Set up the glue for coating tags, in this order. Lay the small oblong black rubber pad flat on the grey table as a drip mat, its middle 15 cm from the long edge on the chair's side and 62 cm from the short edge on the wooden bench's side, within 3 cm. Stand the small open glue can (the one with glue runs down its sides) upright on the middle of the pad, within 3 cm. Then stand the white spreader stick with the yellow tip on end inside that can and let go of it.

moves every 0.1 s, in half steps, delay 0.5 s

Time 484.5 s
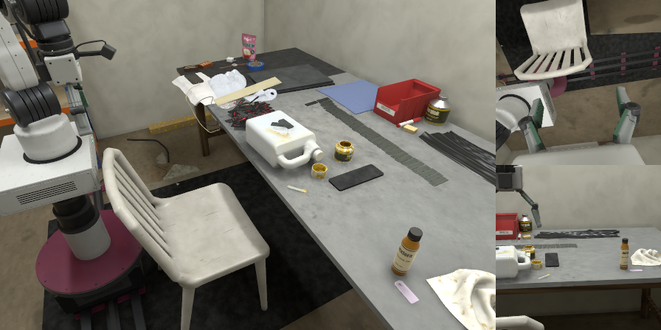C537 R402586405500600500543500410126e309499489

hold
B500497500
B500488500
B500476501
B500463501
B500453501
B500445501
B500439501
B500434501
B500433501
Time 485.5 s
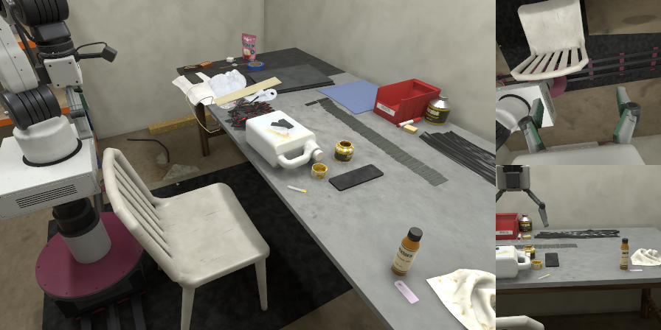C537 R406586397500600500543500410126e313499481

B499434502
B499437502
B500442501
B500450501
B500460501
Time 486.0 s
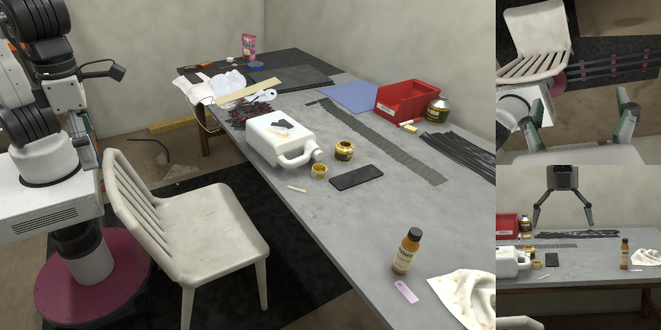C537 R420586368500600500543500410126e327499451

B500470500
B499482500
hold
hold
hold
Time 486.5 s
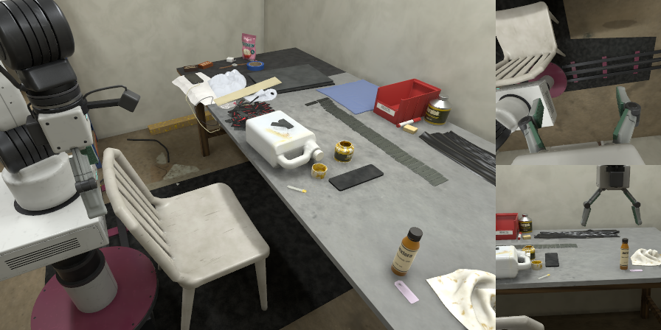C537 R433586342500600500544500410126e339499425

hold
hold
hold
R515508511
R532516526
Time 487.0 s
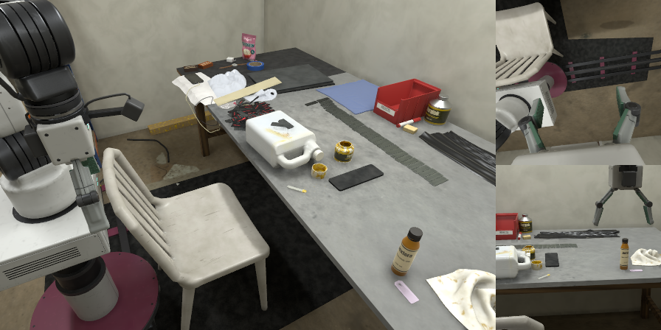C537 R434586338500600500544500410126e341499421

R558528546
R578538561501500498466
R593546575502500496500
R601550578
R604550582502500495500
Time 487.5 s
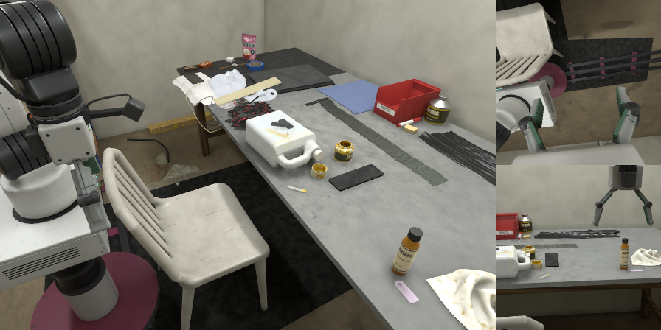C537 R437587340500600500544500410126e341499420

R604550582505500494500
R604550582505500494500
R604550582505500494500
R604552582504500491500
R604552582504500491500
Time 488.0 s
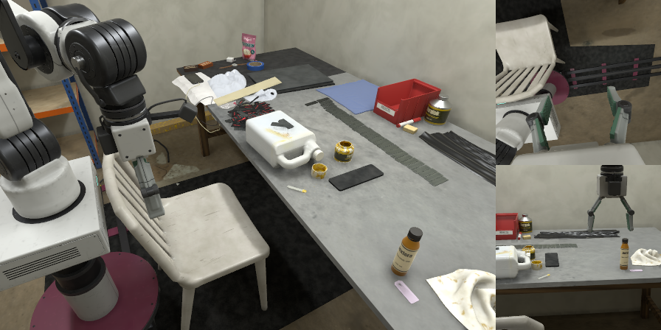C537 R456596354501600500543499410093e349498413

R604550582504502491500
R605550582506502492500
R604550582506500492500
R604550582506500492500
R604550582504500491500
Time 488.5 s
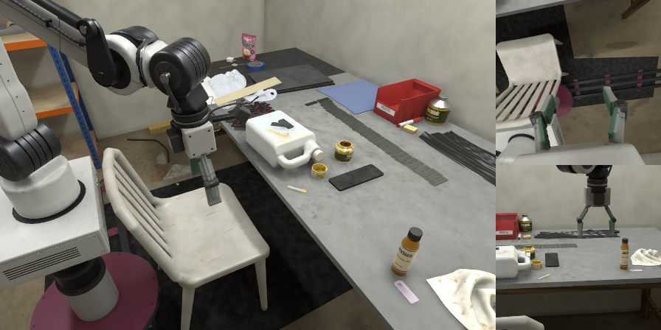C537 R476606370505600502543500410092e360499409

R604550582504500491500
R602550581503500493500
R604550582503500493500
R604550582503500493500
R604552582503500493500
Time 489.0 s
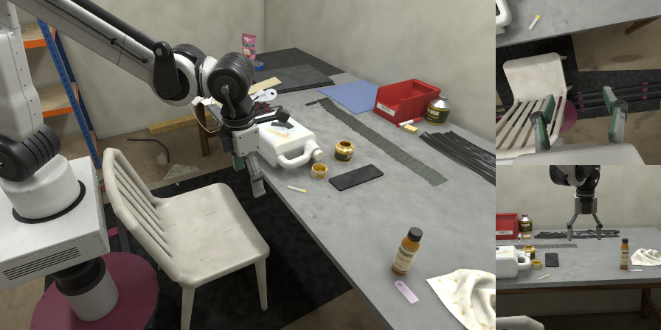C537 R500618389511599505543500410092e382503407

R602552581503500493500
R602550581
R602550581502500495500
R604550582502502495500
R604552582502502495500
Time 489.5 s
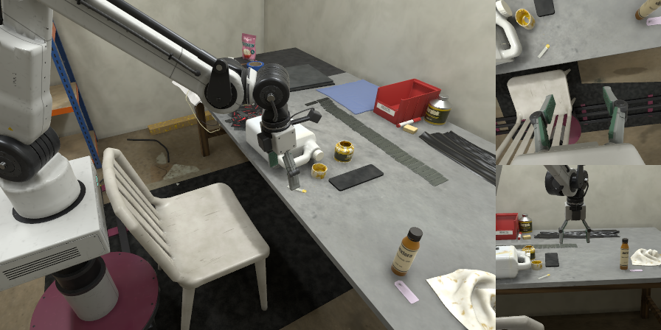C537 R523629406516598507543500410092e402511409

R602550581504500495500
R602550581
R602550581502500496500
R602552581502500496500
R601552583
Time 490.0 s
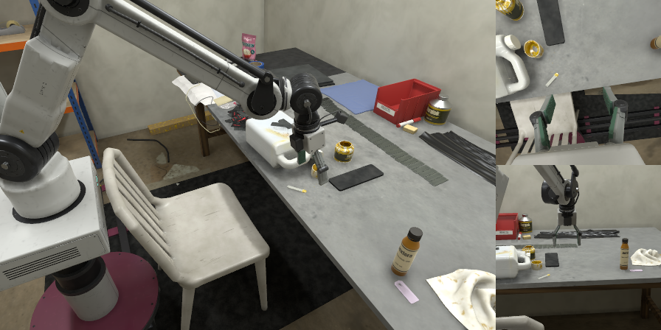C537 R545640423519598508542500409092e421524415

R602552581
R602550581
R601550578
R595548576
R579540564
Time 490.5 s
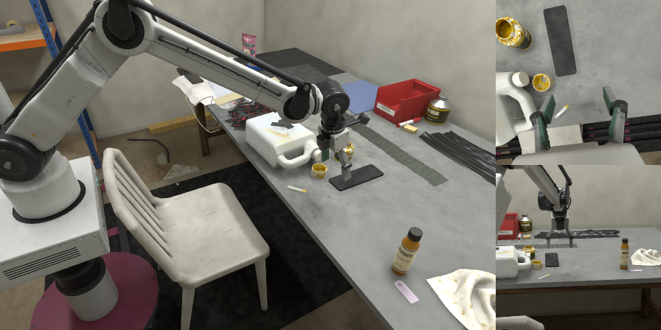C537 R567651440521597510542500409092e438542422

R560530547
R536516527
hold
hold
R500500500
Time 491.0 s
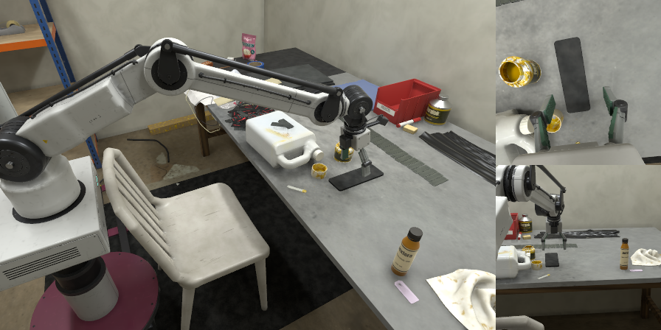C537 R588661456520597510542500409092e453570430

R500500500501500498500
hold
hold
R500512500500500500496
R497524501
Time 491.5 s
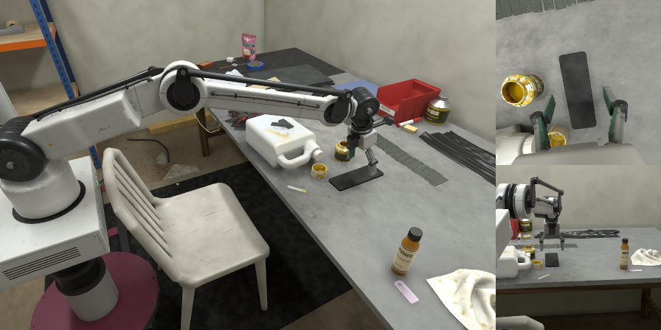C537 R592663460521597510542500409092e456579432

R497544503
R496554505
R497554503
R499546502
R500528500
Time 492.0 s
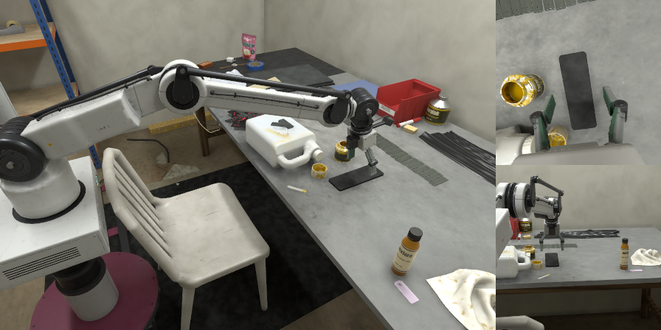C537 R592665460522597510542500409088e455579432

R500516500
hold
hold
hold
R500500500500500500467
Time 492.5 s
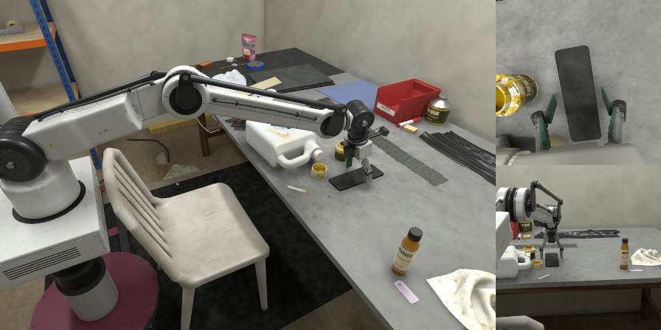C537 R592675460522597510542500409088e457583432

hold
hold
hold
hold
hold
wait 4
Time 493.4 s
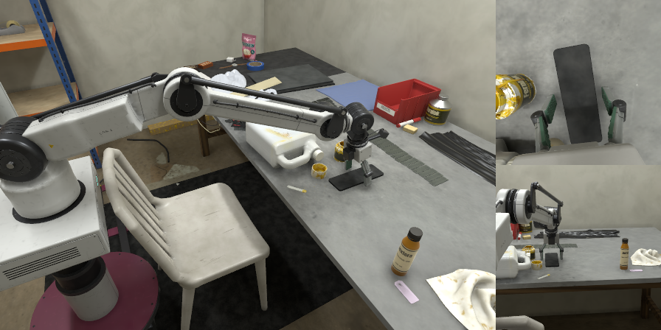C537 R591675460522597510542500409086e457583432

R500494500
R499482497
R498470495
R498462495
R498468495
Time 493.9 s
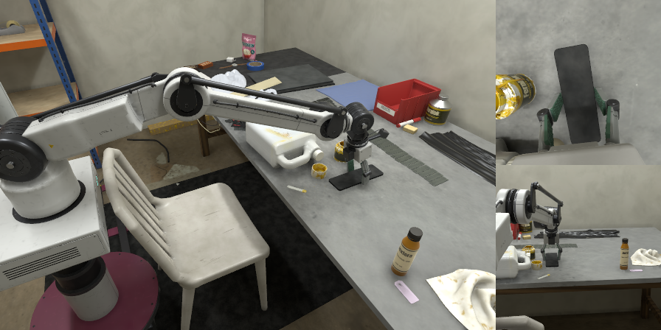C537 R591675460522597510542500409063e457583432

R499480497
hold
hold
hold
R495498482
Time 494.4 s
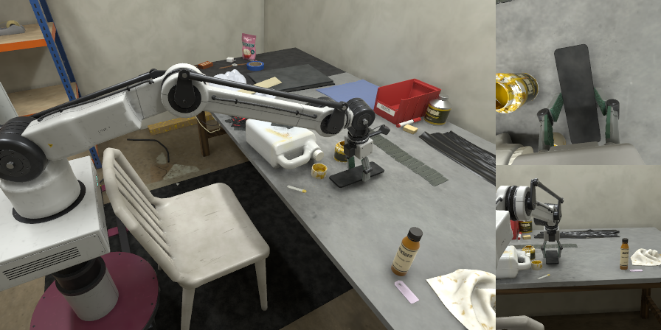C537 R591670460522597510542500409063e456580432

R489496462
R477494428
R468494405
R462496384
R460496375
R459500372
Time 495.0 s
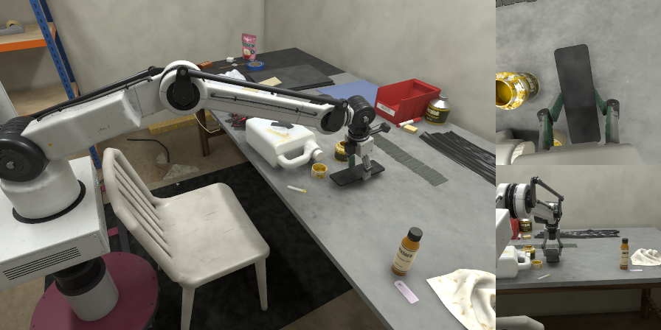C537 R590669457522597510542500409063e455577430

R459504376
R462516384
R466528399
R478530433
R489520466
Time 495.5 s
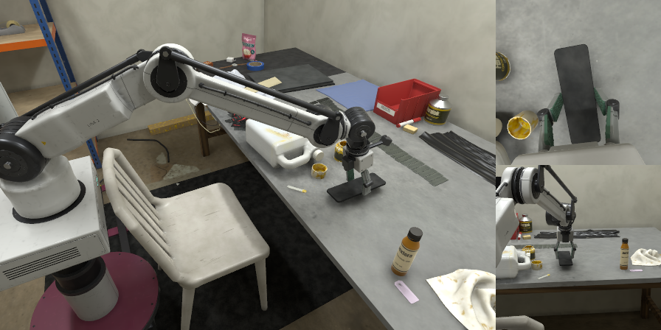C537 R583668434522597511542500409063e451563419

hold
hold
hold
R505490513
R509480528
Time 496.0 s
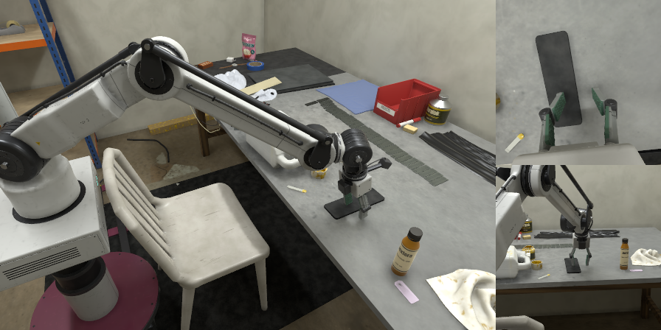C537 R576673415522597511542500409055e449559411

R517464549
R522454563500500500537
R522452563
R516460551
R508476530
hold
